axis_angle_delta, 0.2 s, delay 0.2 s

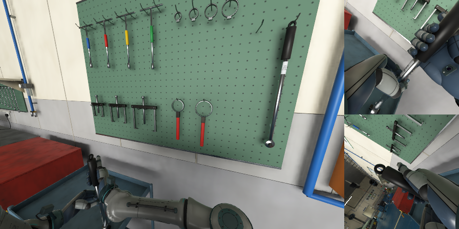R 553 367 1121, -9 98 18, 100 9 -2, 0, tips 66 96 78, 22 48 89, 5 39 84, -11 37 80, -28 46 81. L 568 306 990, 37 -89 -25, -93 -38 0, 3, tips 16 -38 120, 21 -56 121, 5 -56 122, -12 -60 119, -28 -57 108. Camera 143 -1 1460, 98 -1 -21, -1 -100 0

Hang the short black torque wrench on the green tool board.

right position: 0.1 -0.1 -0.2; rotation: -1.00 0.00 -0.01 1.3; thumb: -0.1 0.0 0.1; index: 0.0 -0.2 -0.5; middle: 0.0 -0.2 -0.6; ring: 0.0 -0.1 -0.5; little: 0.0 -0.2 -0.3
left position: 0.0 0.0 0.0; rotation: -0.23 0.67 -0.71 0.3; gripper: 1.1; thumb: 0.0 0.5 0.0; index: 0.0 -0.5 0.0; middle: 0.0 -0.5 0.0; ring: 0.0 -0.4 0.0; little: 0.0 -0.5 0.0
